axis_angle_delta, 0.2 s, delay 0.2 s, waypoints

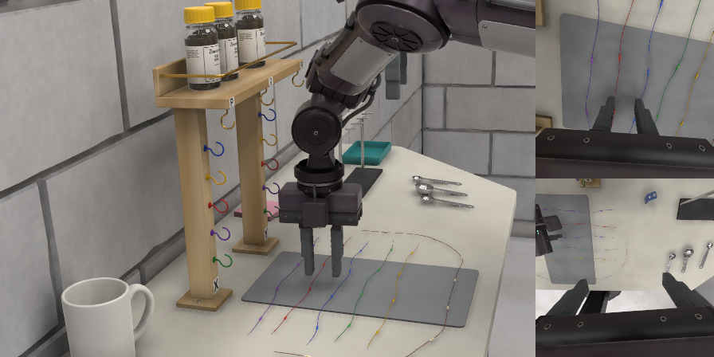R 418 -296 1107, 0 0 -100, 0 -100 0, 110. L 504 -87 881, -1 0 -100, -100 2 1, 29. Camera 301 915 1338, 26 -92 -30, -97 -25 -5

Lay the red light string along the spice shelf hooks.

right position: 0.0 0.0 0.0; rotation: -0.67 -0.74 -0.03 0.1
left position: 1.5 -0.1 -1.5; rotation: -0.11 -0.60 0.79 0.4
